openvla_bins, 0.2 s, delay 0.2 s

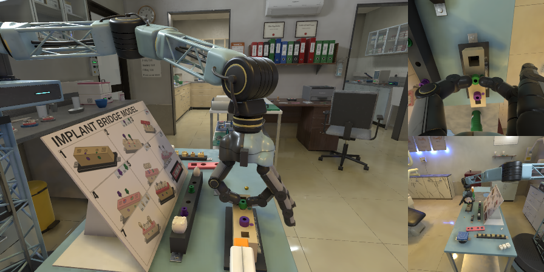R 91 155 501, 1 96 29, 97 6 -24, 12, tips 0 -20 158, 30 105 172, 0 16 160, -30 97 175. Camera 1224, -1 -96 -29

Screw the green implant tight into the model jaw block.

127 128 128 129 180 144 0 128 128 128 128 128 128 128 128 128 128 128 128
